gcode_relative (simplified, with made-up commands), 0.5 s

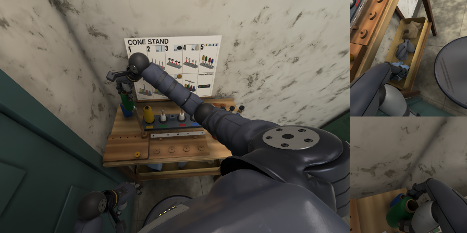R 635 -93 219, -5 17 -99, 96 26 0, 39, tips 15 19 124, 24 73 125, 7 73 125, -10 40 58, -21 40 52. L 268 97 -22, -13 25 -96, -34 90 28, 96, tips 15 12 123, 21 -106 124, 4 -106 125, -13 -107 122, -28 -104 102. Base. Head -33 52. Camera 114 -40 661, 52 -33 -79, -54 -84 0

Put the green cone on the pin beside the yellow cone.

T1 G91 G1 X-56.6 Y-98.6 Z25.8 A-0.1 B-0.4 C-17.8 S24.1
T1 M100 (ring) -0.8 2.3 -2.2
T1 M100 (little) -0.6 1.7 -1.4
